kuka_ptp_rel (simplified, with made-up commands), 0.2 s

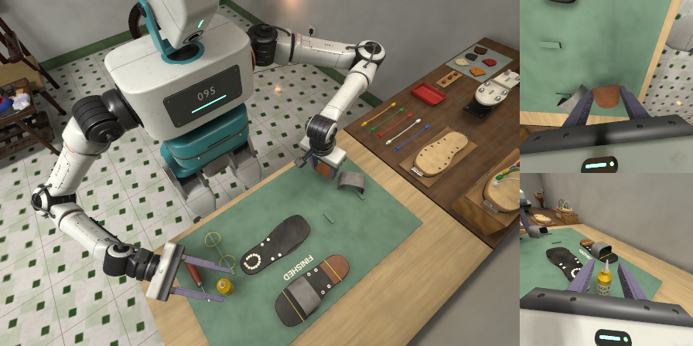R joints -16 50 1 120 -89 30 -44, 477 -211 105, 70 65 -30, 68 -73 -2, 56. L joints 78 52 -88 124 -105 102 -6, 364 258 60, 0 26 -97, -98 -20 -6, 64. Torso joints 344. Base. Camera 628 -162 781, -46 28 -85, 59 81 -5

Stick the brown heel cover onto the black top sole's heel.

R: PTP_REL {A1 -3.39, A2 7.17, A3 3.69, A4 5.81, A5 -9.99, A6 1.68, A7 20.26}
R: GRIP(44.3)
L: PTP_REL {A1 -0.62, A2 -3.74, A3 2.04, A4 -3.22, A5 1.44, A6 -0.50, A7 12.36}
L: GRIP(57.9)
